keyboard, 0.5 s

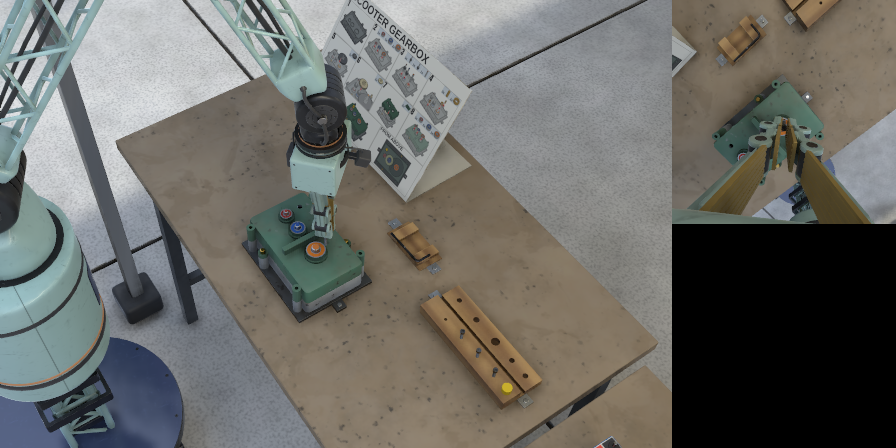R -20 1355 1025, 2 100 -1, -25 0 -97, 7. Camera 1547, 0 80 60, 100 0 0

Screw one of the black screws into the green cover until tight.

> a104 f2 w50 q5 x7
